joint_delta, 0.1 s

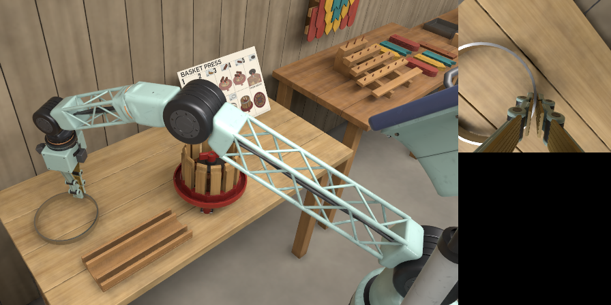R joints -27 64 51 -6 64 -11, 990 446 45, 7 -7 -100, 64 -77 9, 6. Torso joints 23. Base. Camera -66 764 1096, 55 -53 -64, -66 -75 6

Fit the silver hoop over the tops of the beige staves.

R439466542321500637494 B500500500
